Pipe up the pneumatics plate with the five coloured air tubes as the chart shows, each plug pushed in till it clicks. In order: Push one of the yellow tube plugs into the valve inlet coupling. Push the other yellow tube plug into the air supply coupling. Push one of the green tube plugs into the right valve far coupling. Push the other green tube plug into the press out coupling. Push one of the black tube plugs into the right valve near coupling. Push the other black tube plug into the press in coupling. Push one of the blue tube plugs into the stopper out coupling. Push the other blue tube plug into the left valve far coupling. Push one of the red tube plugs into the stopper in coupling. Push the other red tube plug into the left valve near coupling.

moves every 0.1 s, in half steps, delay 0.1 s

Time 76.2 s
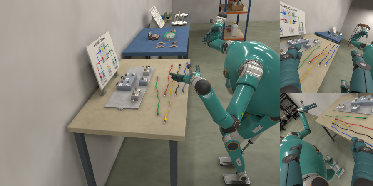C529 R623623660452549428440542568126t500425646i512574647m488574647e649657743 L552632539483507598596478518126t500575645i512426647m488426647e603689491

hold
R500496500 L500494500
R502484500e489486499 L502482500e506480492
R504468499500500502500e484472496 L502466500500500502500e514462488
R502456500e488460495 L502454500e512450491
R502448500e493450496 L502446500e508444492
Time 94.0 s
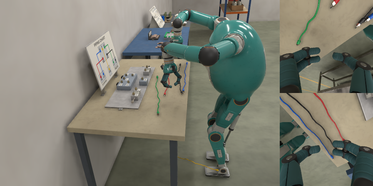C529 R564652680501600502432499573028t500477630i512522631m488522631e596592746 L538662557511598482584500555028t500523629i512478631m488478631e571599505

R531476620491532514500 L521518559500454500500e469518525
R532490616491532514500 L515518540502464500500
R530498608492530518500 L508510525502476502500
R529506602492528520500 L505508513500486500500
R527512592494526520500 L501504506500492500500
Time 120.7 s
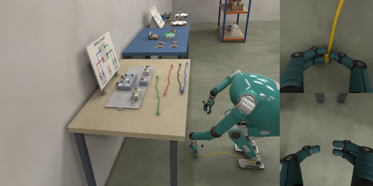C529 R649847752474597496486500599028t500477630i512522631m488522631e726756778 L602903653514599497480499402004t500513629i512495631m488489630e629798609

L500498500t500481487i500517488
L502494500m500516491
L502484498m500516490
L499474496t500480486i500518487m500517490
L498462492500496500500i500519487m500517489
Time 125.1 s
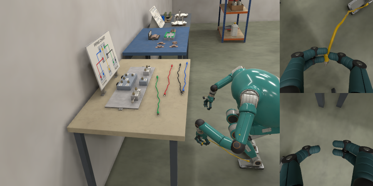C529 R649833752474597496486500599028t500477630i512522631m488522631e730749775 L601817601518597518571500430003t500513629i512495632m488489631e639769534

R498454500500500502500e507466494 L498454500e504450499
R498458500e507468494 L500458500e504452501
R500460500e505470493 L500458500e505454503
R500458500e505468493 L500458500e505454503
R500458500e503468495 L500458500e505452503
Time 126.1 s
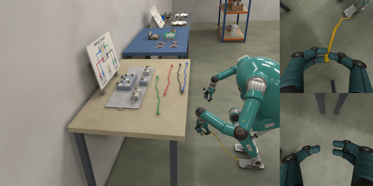C529 R649808752473596496486500599028t500477630i512522631m488522631e734730771 L601792601517597518571501430003t500513629i512495632m488489631e641741535

R500458500e503466493 L500458500e505454503
R500456500e503466495 L500456500e503454503
R500458500e503466495 L500458500e502456502
R500462500e501470496 L500462500e502458502
R498466500e501470494 L500466500e503460503
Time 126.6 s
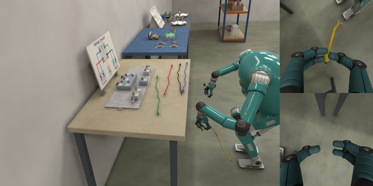C529 R649796752473596496486500599028t500477630i512522631m488522631e735721770 L601780601517597518571501430003t500513629i512495632m488489631e642729536

R500462500e501468496 L500462500e503460503
R500460500e503468495 L500460500e502460502
R500462500e503470495 L500462500e502460502
R500464500e501470496 L500464500e502460502
R500462500e501468496 L500460500e500460502
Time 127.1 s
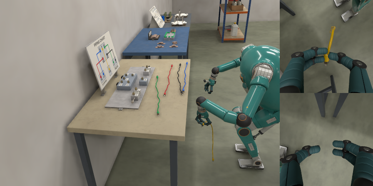C529 R648786752473596496486500599028t500477630i512522631m488522631e735712768 L601770601517597518571501430003t500513629i512495632m488489631e642717537

R500462500e501468496 L500460500e500460502
R500460500e501468496 L500460500e500460502
R500462500e501468496 L500462500e500462502
R500460500e501468496 L500460500e500460502
R502460500e501468496 L500460500e500460502
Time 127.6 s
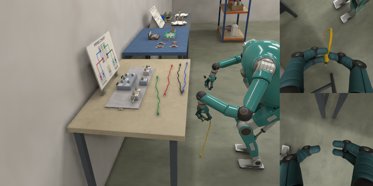C529 R648775752473596496486500599028t500477630i512522631m488522631e736703767 L600759601517597518571501430003t500513629i512495632m488489631e643706537

R500460500e501468496 L500460500e500458502
R498458500e501466496 L500458500e500458502
R498458500e501466496 L498456500e500456502
R500458500e501466496 L500458500e500456502
R500458500e501466496 L500460500e502458502
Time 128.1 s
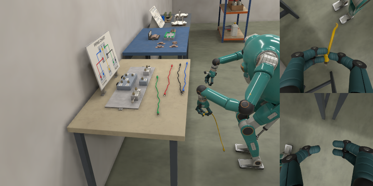C529 R648763752473596496486500599028t500477630i512522631m488522631e736694766 L600747601517597518571501430003t500513629i512495632m488489631e643695538

R500458500e501468494 L500460500e502458502
R500462500e502468491 L500460500e503456503
R500464500e502468491 L500462500e505454503
R502466502e502468489 L500466500e505456505
R502470500e501470487 L502470500e508458507
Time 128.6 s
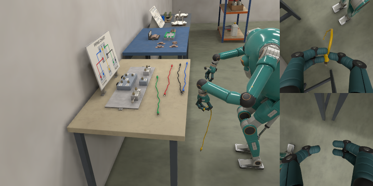C529 R648752752473596496486500599028t500477630i512522631m488522631e737685764 L600736601517597518571501430003t500513629i512495632m488489631e644682538

R502476500e500478490 L502476500e505466505
R502484500502500498500e500488492 L502486500500500498500e503478503
R504492499e500496492 L502492500e502488502
R500496500 L500494500
hold
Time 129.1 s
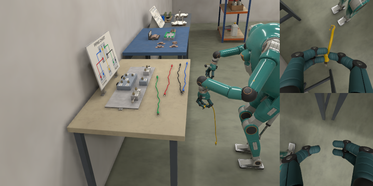C529 R649747752474597497486500599028t500477630i512522631m488522631e737680761 L601731601518597518571500430003t500513629i512495632m488489631e645675540

L500498500
hold
hold
hold
R498496500 L498496500
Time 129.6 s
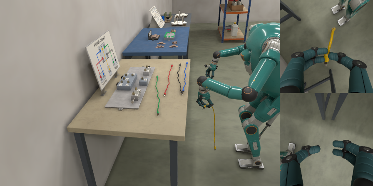C529 R649747752474597497486500599028t500477630i512522631m488522631e737680761 L601731601518597518571500430003t500513629i512495632m488489631e645675540

R496482501500500502500e502500489 L496482501e498484502
R492462502e503492477 L494460501500500502500e501462504
R490448502501500504500e502482473 L492444502501500504500e505446505
R496448501e502478473 L496446501e508446507
R500452500e502480473 L500452500e510450510
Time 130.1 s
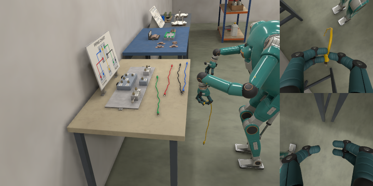C529 R647739752472596497486499599028t500477630i512522631m488522631e738678757 L600723601516597518571502430003t500513629i512496632m488489631e645667540

R504468501500500498500e501482469 L504470499e515458513
R510490498499500496500e501490467 L508492498499500496500e516470517
R512508497e501502477 L510508498
R508510498499500496500e502506489 L508512498499500496500
Re500504500
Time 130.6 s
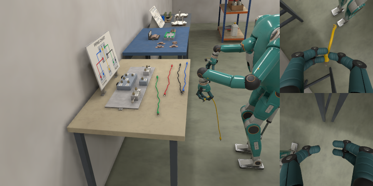C529 R649733752474596496486500599028t500477630i512522631m488522631e738675750 L601717601518597518571500430003t500513629i512496631m488489631e649658544

hold
hold
R498496500
L498496500
hold
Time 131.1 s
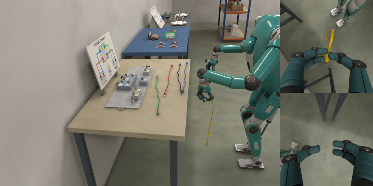C529 R649733752475597496486500599028t500477630i512522631m488522631e738675750 L601717601519597518571499430003t500512630i512496631m488489631e648658544

hold
hold
hold
hold
hold
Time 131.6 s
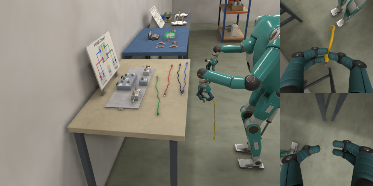C529 R649733752475597496486500599028t500477630i512522631m488522631e738675750 L601717601519597518571499430003t500512629i512496631m488489631e648658544

hold
hold
hold
hold
hold
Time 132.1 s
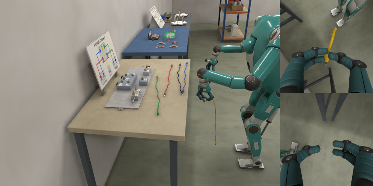C529 R649733752475597496486500599028t500477630i512522631m488522631e738675750 L601717601518597518571499430002t500512629i512497631m488489631e648658544

hold
hold
hold
hold
hold
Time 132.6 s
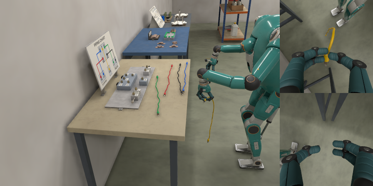C529 R649733752474597496486500599028t500477630i512522631m488522631e738675750 L601717601518597518571499430002t500512629i512497631m488489631e648658544

hold
hold
hold
hold
hold
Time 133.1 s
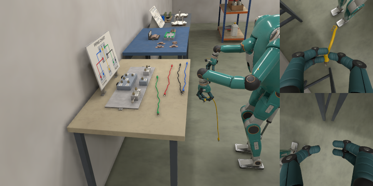C529 R649733752474597496486500599028t500477630i512522631m488522631e738675750 L601717601518597518571499430002t500512629i512497631m488489631e648658544

hold
hold
hold
hold
hold
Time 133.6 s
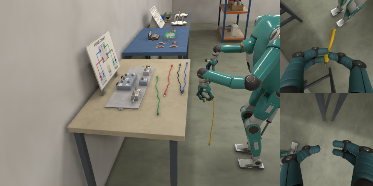C529 R649733752474597496486500599028t500477630i512522631m488522631e738675750 L601717601518597518571499430002t500512629i512497631m488489631e648658544

hold
hold
hold
hold
hold
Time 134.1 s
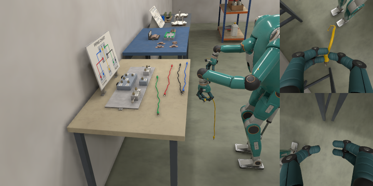C529 R649733752474597496486500599028t500477630i512522631m488522631e738675750 L601717601518597518571499430002t500512629i512497631m488489631e648658544

hold
hold
hold
hold
hold
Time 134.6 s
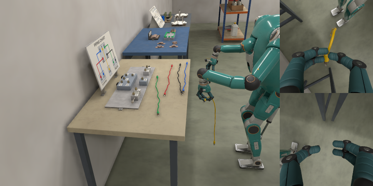C529 R649733752474597496486500599028t500477630i512522631m488522631e738675750 L601717601518597518571499430002t500512629i512497631m488489631e648658544

hold
hold
hold
hold
hold
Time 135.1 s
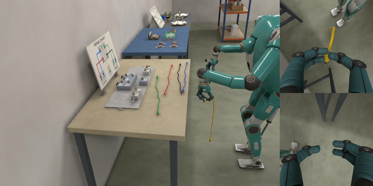C529 R649733752474597496486500599028t500477630i512522631m488522631e738675750 L601717601518597518571499430002t500512629i512497631m488489631e648658544

hold
hold
hold
hold
hold
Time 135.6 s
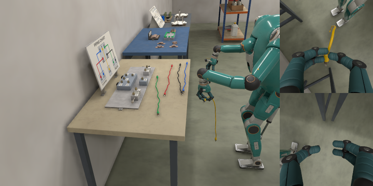C529 R649733752474597496486500599028t500477630i512522631m488522631e738675750 L601717601518597518571499430002t500512629i512497631m488489631e648658544

hold
hold
hold
hold
hold
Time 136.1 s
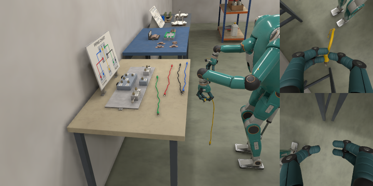C529 R649733752474597496486500599028t500477630i512522631m488522631e738675750 L601717601518597518571499430002t500512629i512497631m488489631e648658544

hold
hold
hold
hold
hold
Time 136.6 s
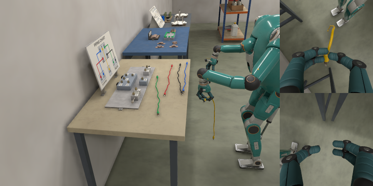C529 R649733752474597496486500599028t500477630i512522631m488522631e738675750 L601717601518597518571499430002t500512629i512497631m488489631e648658544

hold
hold
hold
hold
hold
